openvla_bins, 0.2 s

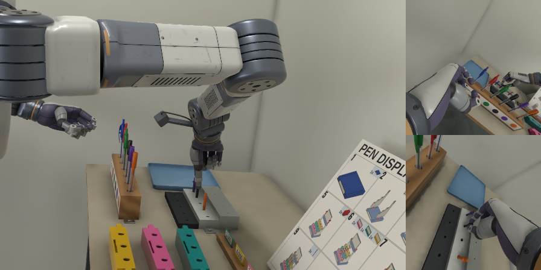R -11 112 1260, -4 97 24, 0 -24 97, 0, tips 15 38 124, 17 55 125, 7 44 67, -10 40 60, -21 40 54. L -297 -10 1359, 72 55 -43, -57 12 -81, 7, tips 18 -31 106, 18 -63 108, 6 -44 74, -10 -41 66, -22 -39 60. Camera 1245, 13 -96 -23

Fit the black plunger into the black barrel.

128 124 127 128 128 128 0 129 129 128 128 127 127 128 128 128 128 129 127 128 129 128 128 128 128 128 128 128 19 128 128 128 128 128 128 128 128 128 128 128 128 128 128 128
